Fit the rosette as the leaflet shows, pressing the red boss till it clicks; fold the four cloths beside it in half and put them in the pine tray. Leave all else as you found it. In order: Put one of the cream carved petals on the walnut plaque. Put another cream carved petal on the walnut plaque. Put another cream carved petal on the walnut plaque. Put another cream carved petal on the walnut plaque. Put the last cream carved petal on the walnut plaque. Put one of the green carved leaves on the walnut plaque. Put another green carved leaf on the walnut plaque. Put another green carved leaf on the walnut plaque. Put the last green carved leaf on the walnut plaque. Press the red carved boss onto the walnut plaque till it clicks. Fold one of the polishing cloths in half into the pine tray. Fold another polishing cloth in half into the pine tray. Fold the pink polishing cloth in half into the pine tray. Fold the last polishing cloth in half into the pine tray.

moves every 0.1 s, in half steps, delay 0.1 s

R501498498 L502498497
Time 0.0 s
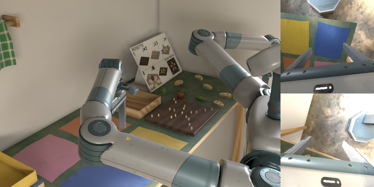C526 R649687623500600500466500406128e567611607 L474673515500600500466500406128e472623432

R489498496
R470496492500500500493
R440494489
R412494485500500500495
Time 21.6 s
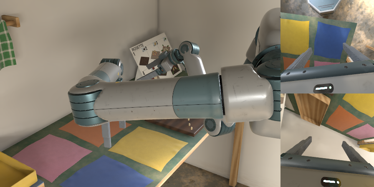C526 R502653622426555538465517408126e577674539 L474673515500600500466500406128e470594431

R499456527510506506500e558496572
R497454526510506506500e566492579
R494456519509504505500e572486584
R492460514508502507500e576480589
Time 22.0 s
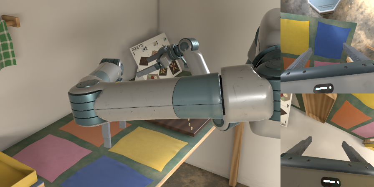C526 R501647627426551543461520410126e587674551 L474673515500600500466500406128e470594431

R489466507506500506500e581472592
R487472499506498506500e584466591
R486480492e586458592
R487492486502496504500e585452589
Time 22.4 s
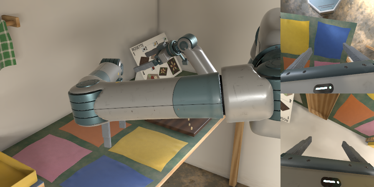C526 R499641629425547546459523411126e600670566 L474673515500600500466500406128e470594431

R490502481499494502500e583446588
R493514475497492501500e579440584
R497522473495492497500e575436579
R502530471493492496500e569432573
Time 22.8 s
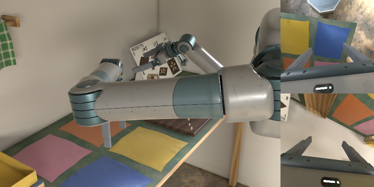C526 R497642626424547544462522410126e615661581 L474673515500600500466500406128e470594431

R507534472491494495500e561430567
R510540471491494495500e555432561
R513540473491494495500e548436553
R516540477492496493500e541440546
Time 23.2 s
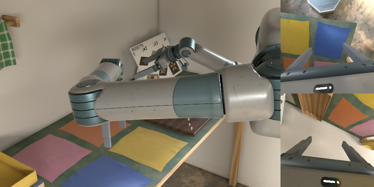C526 R498649622424551540465519408126e626650592 L474673515500600500466500406128e470594431

R518536480492496493500e533446539
R519532483492498493500e525452533
R515526486494498494500e517462526
R513518489495498497500e511472518
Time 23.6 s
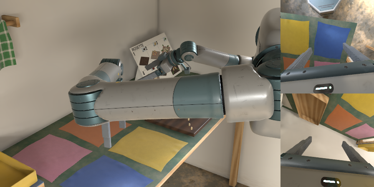C526 R501655619425555536467516407126e633641599 L474673515500600500466500406128e470594431

R507508492497498498500e505482512
R505502496
hold
R502498497
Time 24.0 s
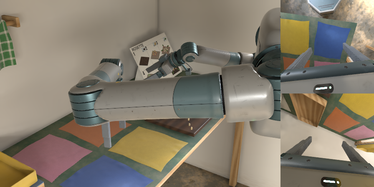C526 R502657618425557534468514406126e635637602 L474673515500600500466500406128e470594431

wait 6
R500496496
hold
hold
hold
hold
L502498497
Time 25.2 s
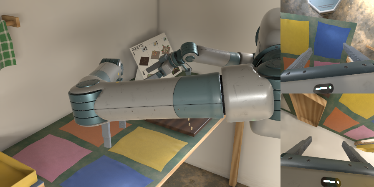C526 R501657618425557534468514406126e635637602 L474673515500600500466500406128e470594431

L503498495
L502498492 B501499500
L500498491 B501498499
L499498490 B501497499
L500498488 B501497499
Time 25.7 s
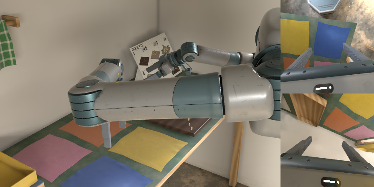C526 R502657619425557534468515406126e635637602 L474673515500600500466500406128e470594431

L502498485 B502497499
L501498482 B502496498
L502498480500498500500 B503495498
L503498479 B503494498
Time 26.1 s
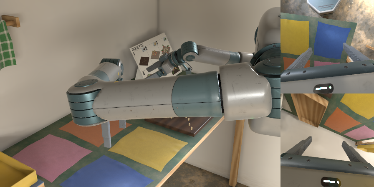C526 R502657621426557534468514406126e635637603 L474673515500600500465500406128e469594430

L502498476 B503493498
L501498473 B503492498
L503496470 B504492498
L503496470502498501500 B505491498
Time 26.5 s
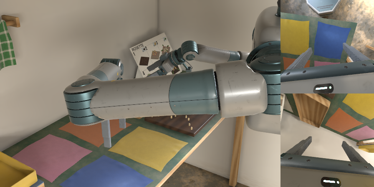C526 R503657624426557535467514407126e637637605 L474673515500600500466500406128e468594430

L502498467 B505491498
L502500462500498500500 B505490497
L504498459 B506490496
L504498454500498500500 B506490496
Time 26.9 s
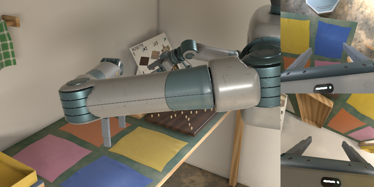C526 R503658630426557535466514407126e637637609 L474673517500600500466500406128e466593428

L504498454 B505491497
L505500453 B504491497
L505500453500498500500 B504491496
R504498493 L502500454 B504491495
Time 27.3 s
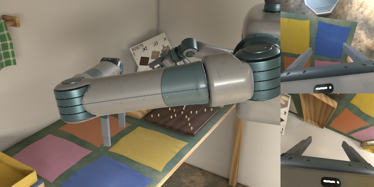C526 R505657635426557536465514407126e639637614 L474672516500600500466500406128e464593427

L500502457500498500500 B504491495
L497502458500498500500 B504491495
L496504460 B504490495
L496504460498496499500 B505489495
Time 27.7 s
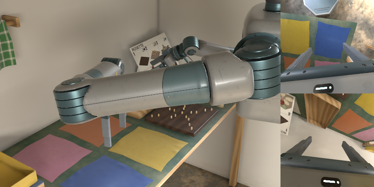C526 R507656641427557537464515408126e640637619 L474672515500600501466500406128e463593428

L499504457 B506487495
L502502452 B507485495
L501500449500498500500 B508484495
L501500447 B508483495
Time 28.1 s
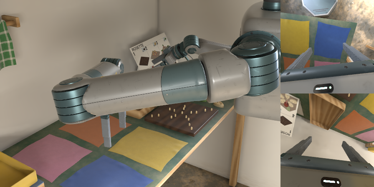C526 R509657648427557538463515408126e642637623 L474672515500600500466500406128e462593429

L499502446500496500500 B508484495
L501502443 B508485494
L499500442500496500500 B508486494
L499502442 B508486493
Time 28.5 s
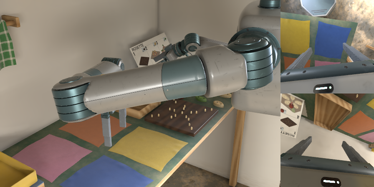C526 R512657657428557539462515409126e644637630 L475672516500600500466500406128e461593430

L498502448498496499500 B507487494
L499502451 B507486494
L498502451498496499500 B508484494
L498500446 B509483494
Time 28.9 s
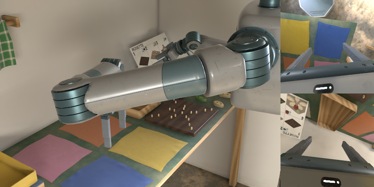C526 R514657665429557541460515410126e645637636 L474672515500600500466500406128e460593432

L501500444500498500500 B509483494
L499498438500498500500 B508483494
L500498435500496500500 B508483494
L499498436 B508483494
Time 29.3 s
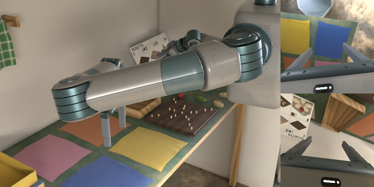C526 R517658674429557542459514410126e648637643 L474673517500600500466500406128e460592433

L501498437500496500500 B508483494
L500500439 B508483494
L501498440500496500500e515488443 B508484494
L501498440 B508484494
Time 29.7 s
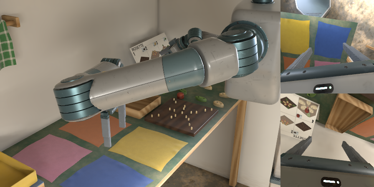C526 R520657684430557543457514411126e650637650 L474673516500600500466500406128e461592433

L501498438 B508483493
L501498438500498500500 B509483494
L501500438500496500500 B509483494
L500498440 B508484494
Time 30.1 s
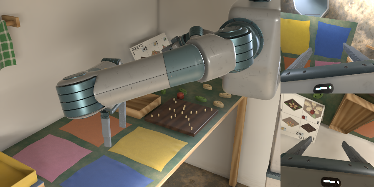C526 R523657692431557544455515412126e653637657 L474673516500600500466500406128e463590433

L500500440500496500500 B508484493
L499498440 B508484494
L501498441500496500500 B508484494
L501498441 B508484494
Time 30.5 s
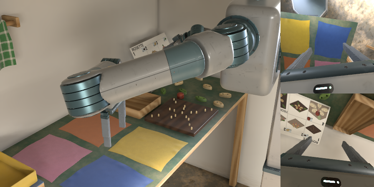C526 R527657701432557546454514413126e656637664 L474673516500600500466500406128e466589433

L502498443 B508484494
L501500443498498499500 B508484494
L501500443498496499500 B508484494
L501500443 B508485494
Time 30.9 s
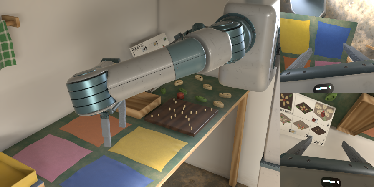C526 R530657711433557547452514413126e658637670 L474673516500600500466500406128e470588433

L500498445500496500500 B507485495
L500498445 B507486495
L501498446 B507485494
L501498448500498500500 B507486494
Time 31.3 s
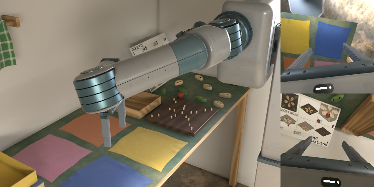C526 R533657718433557548451514414126e661637677 L474673516500600500466500406128e474586433

L499500451500496500500 B507486495
L501498452 B507487495
L501498452 B507487495
L500498452500498500500 B506487495
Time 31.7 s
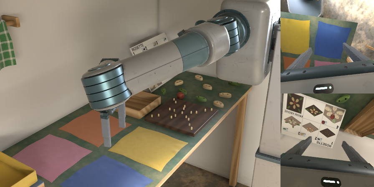C526 R537657726434557549450514415126e664637682 L474673516500600500466500406128e479585433

L502498454 B506488496
L501500454500498500500 B506488496
L503500457500498500500 B506489496
L499500460500498500500 B505489495
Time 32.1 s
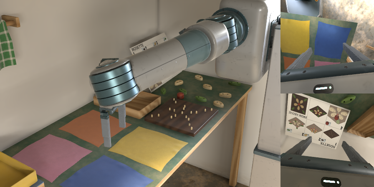C526 R540657733435557550448515416126e666637687 L474673516500600500466500406128e484583434

L501498461 B505489496
L501498463500498500500 B505489496
L502498463 B505490497
L501498467499496502500 B505491496
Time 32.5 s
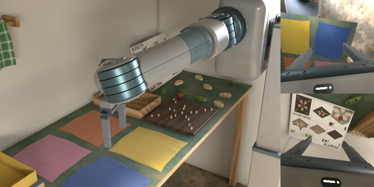C526 R543657739435557551447515416126e668637691 L474673516500600500466500406128e488581435

L501498467 B504492497
L500498469 B504492497
L500500469 B504492497
L502498471 B504492497
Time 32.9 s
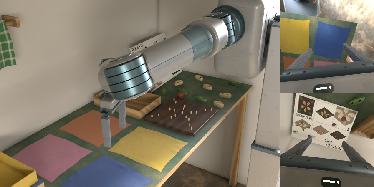C526 R545657743436557551447515417126e670637695 L474673516500600500466500406128e492580436

L501498475500498500500 B503493497
L502498478 B503494498
L502500478 B503495498
L501500480 B503495498
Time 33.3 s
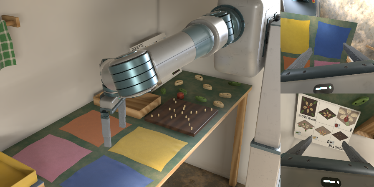C526 R547657747436557552446514417126e672637698 L474672516500600500466500406128e495579437

L500500484 B502496498
L502498486 B502496499
L501498488 B501497499
L501498488500498500500 B501497499
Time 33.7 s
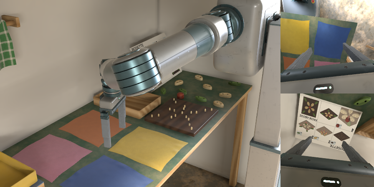C526 R548657749436557552446515417126e672637699 L474673515500600500466500406128e497578438

L503498490 B501498499
L502498492
B501499499
L501498496
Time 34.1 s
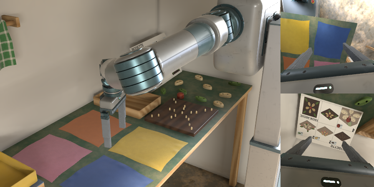C526 R548657750437557552445515418126e673637700 L474673515500600500467500406128e498577438

hold
L502498499
hold
hold
hold
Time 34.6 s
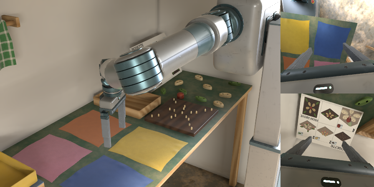C526 R549657750437557552445515418126e673637700 L474673515500600500467500406128e498577438

R513508497495502497500
R528520495490506491492
R548534492481510485500
R563546489474514481494
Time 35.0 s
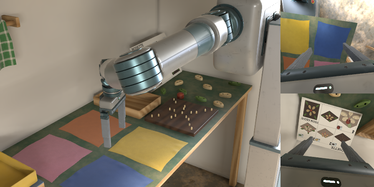C526 R551659750439561551444513418118e674636701 L474673515500600500467500406128e498577438

R571552488471516478500
R576556487469518477493
R576556487469518475500
R576554487469518475494
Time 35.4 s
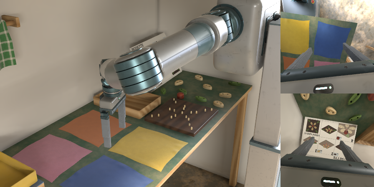C526 R562668748452575545438507422105e677632702 L474673515500600500467500406128e498577438

R576554487469518475500
R574554484469518477493
R574552484469518477500
R575552482467518475494
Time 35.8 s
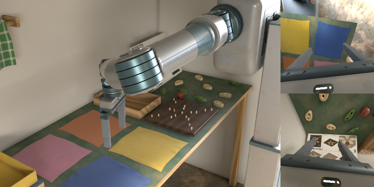C526 R575678746468588534431502428092e679628703 L474673515500600500467500406128e498577438

R575552482467516475500
R575554482469516475494
R575566480471518478500
R578582479472520480493
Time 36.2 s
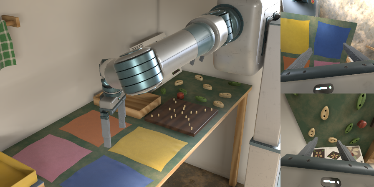C526 R587687743483597519424500435080e679626704 L474673515500600500467500406128e498577438

R578596477474520481500
R576598476475520483497
R563586479479516484500
R550566484485512488500
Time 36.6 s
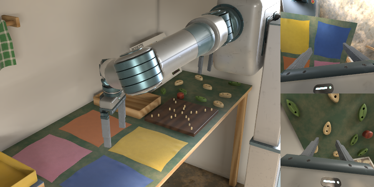C526 R600703739495600505417499444070e680629702 L474673515500600500467500406128e498577438

R530538489
R516518494497504497500
hold
hold
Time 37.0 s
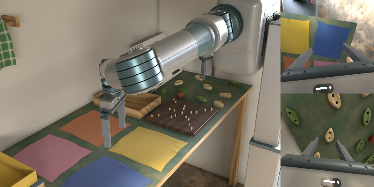C526 R605710738500600500415500448070e680631700 L474673515500600500467500406128e498577438

R501498498
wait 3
R502500501
R501500502
hold
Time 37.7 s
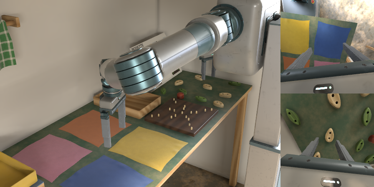C526 R605710738500600500414500448070e680631700 L474673515500600500467500406128e498577438

hold
hold
R500506494
R499516489500500500495
R496530484
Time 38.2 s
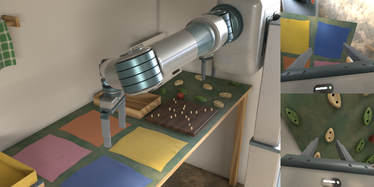C526 R605711738500600500414500448070e680631700 L474673515500600500467500406128e498577438

R494542482
R494548484
R497552487500500500497
R500546494
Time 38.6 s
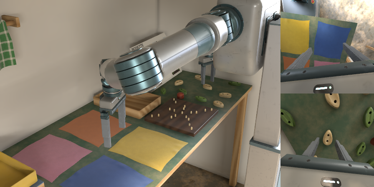C526 R604718735500600500414500448062e679635698 L474673515500600500467500406128e498577438

R501534498
R501520498
hold
hold
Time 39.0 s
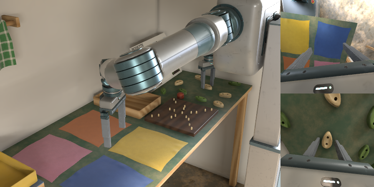C526 R604724735500600500414500448062e677639696 L474673515500600500467500406128e498577438

hold
R502502501500500500484
R502504501500500500460
R502504501500500500460
R502502501500500500490
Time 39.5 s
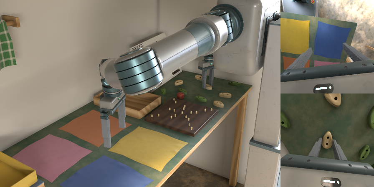C526 R604724735500600500414500448043e677639696 L474673515500600500467500406128e498577438

R502502501500500500490
R502502501500500500490
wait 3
R502482501
R499462496
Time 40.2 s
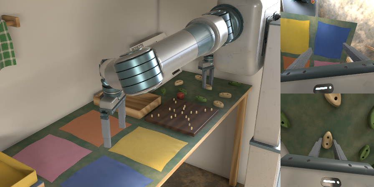C526 R604724735500600500414500448042e677639696 L474673515500600500467500406128e498577438

R482442475500498500500
R462434447500494500500
R445436426500490500500
R437442416500488500500
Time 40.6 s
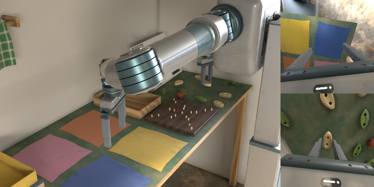C526 R600715730500600500415500447042e678637698 L474672515500600500467500406128e498577438

R432462410500486500500
R430480405498486501500
R428494403498486501500
R426498402498486501500
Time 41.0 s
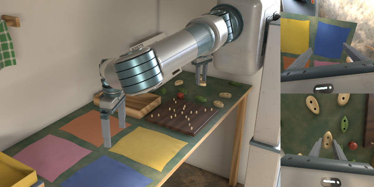C526 R588709715500600501420501440042e672640698 L474673515500600500467500406128e498577438

R424500402500486500500
R424498402500484500500
R426498402500484500500
R426498402499484502500e420536490
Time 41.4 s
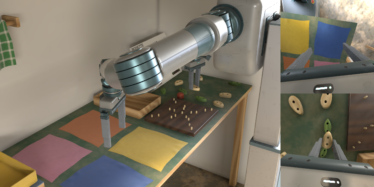C526 R577709700500600500425501434042e661650695 L474673515500600500467500406128e498577438

R426500402498486501500e417528495
R426500404498486501500e412514506
R426500402498486501500e406508511
R428498403500484500500e403508506
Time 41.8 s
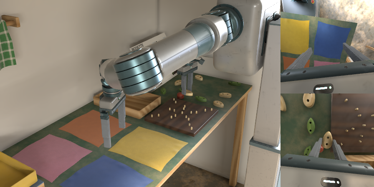C526 R562709682500600500431500427042e647655693 L474673515500600500467500406128e498577438

R428498403500484500500e398506503
R426500402498486501500e395508491
R426506404498488501500e395506489
R429512407498490501500e399506484
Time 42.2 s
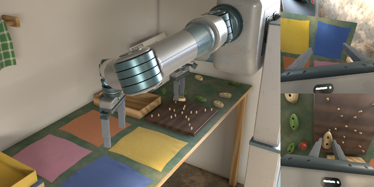C526 R549709665500600500438500422042e630656694 L474673515500600500467500406128e498577438

R440514420e413510477
R456512439500494500500e435512473
R475506462e462510478
Re483504487
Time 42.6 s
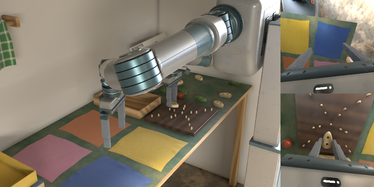C526 R540711653500600500441500419042e615658690 L474673515500600500467500406128e498578438

R499500496499500502500
hold
hold
hold
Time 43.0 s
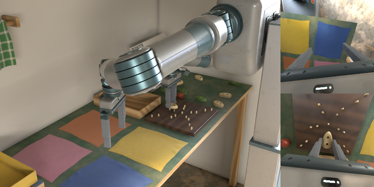C526 R538712651500600500442500419042e613659689 L474673515500600500467500406128e498577438

hold
hold
R504498501
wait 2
R507502506
R511506507
R511510507
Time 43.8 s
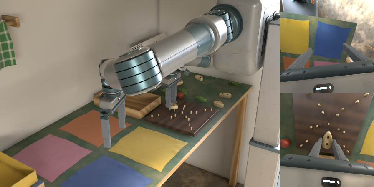C526 R539712651500600500442500419042e614659689 L474673515500600500467500406128e498577438

R507510504
hold
hold
hold
